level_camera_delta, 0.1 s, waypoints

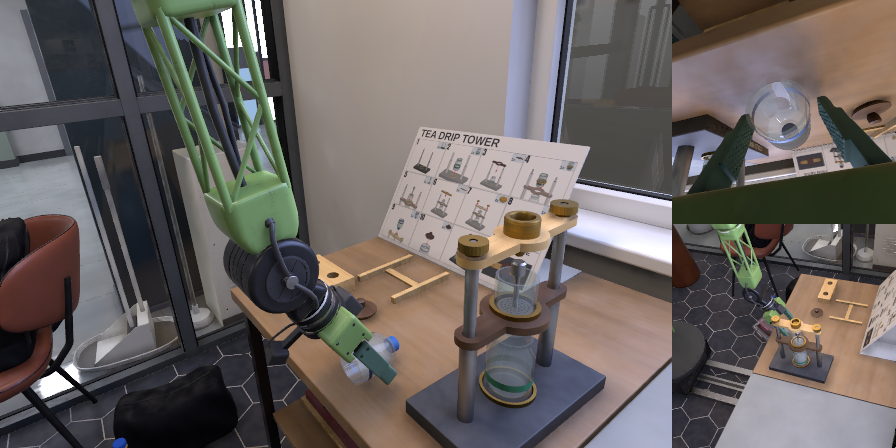R 16 421 505, 46 84 30, -55 0 84, 80. Base. Camera 445, -3 37 93, 100 8 0

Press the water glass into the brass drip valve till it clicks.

R501508501500500500500 B501500500
